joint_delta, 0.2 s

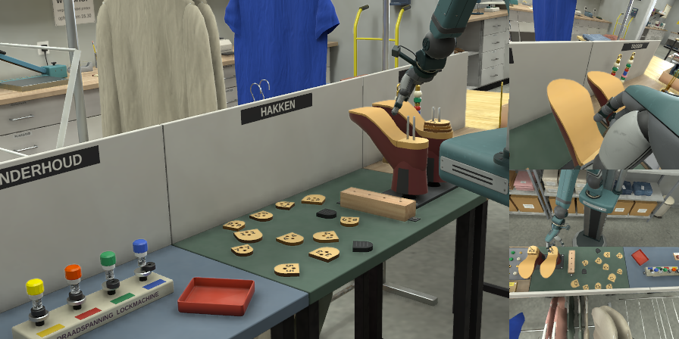R joints 7 23 121 -9 39, 618 -37 1074, 28 35 -90, 79 -61 1, 51, tips 15 2 124, 15 92 125, 6 43 74. Torso joints 738. Base. Camera -924 1005 1440, 89 -36 -28, -39 -92 -4

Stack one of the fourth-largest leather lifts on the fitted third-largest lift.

R439501529480481501t500500500i500501500m500500500 B500500500
